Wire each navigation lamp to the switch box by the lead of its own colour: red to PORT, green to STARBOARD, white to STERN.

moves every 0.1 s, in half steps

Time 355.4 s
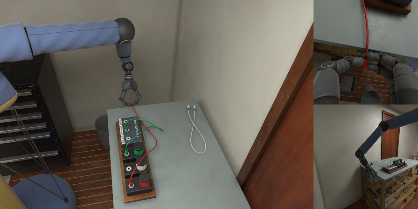C542 R465770546508585448405491471006t500484658i515512659m485513660e461622512

R498468498t500515492
R498466498i500488494
R498470498
R496478500
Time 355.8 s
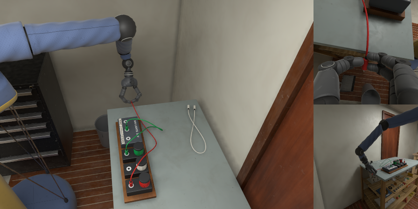C542 R465764545508585448405491471006t500484658i515512660m485514660e463618510

R496484500
hold
hold
hold
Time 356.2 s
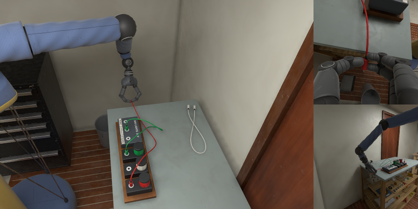C542 R465763545508585448405491471006t500484658i515512660m485514660e463617510

R497486490502510500500
R497476478504520502500
R498466466508530501500
R497458458512538501500e546472411
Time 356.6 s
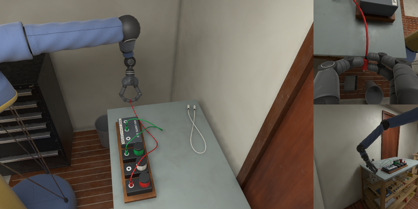C542 R464758541499587451401491487006t500484658i515512660m485514660e468614501

R497450454516546501500e551458394
R495444452518548501500
R493442452518550499500
R493440452520550497500
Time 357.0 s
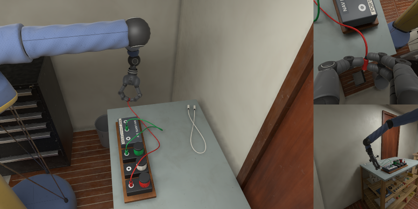C542 R464748532487592464402492516006t500484658i515512660m485514660e480606475

R493440454520550497500
R493438454520550495500
R493434458519552491500e516486347
R491430457519556487500e506488345
